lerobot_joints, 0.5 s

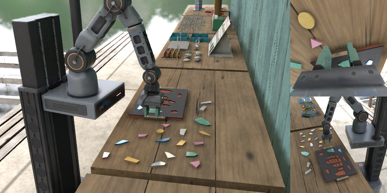R joints -9 31 131 1 19 94, 387 50 872, -1 1 -100, -100 -6 1, 42. Torso joints 554. Base. Camera 884 -1187 1506, -36 85 -38, 92 39 -2
{"j1.pos": -8.5, "j2.pos": 30.8, "j3.pos": 130.6, "j4.pos": 1.4, "j5.pos": 19.0, "j6.pos": 93.6, "grip.pos": 44, "t1.pos": 553.8, "forward.pos": 0.0, "left.pos": 0.0, "turn_left.pos": 0.0}

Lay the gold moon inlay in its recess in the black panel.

{"j1.pos": 1.9, "j2.pos": 37.8, "j3.pos": 118.2, "j4.pos": 0.2, "j5.pos": 24.3, "j6.pos": 85.3, "grip.pos": 50, "t1.pos": 553.8, "forward.pos": -0.1, "left.pos": 0.0, "turn_left.pos": 0.0}
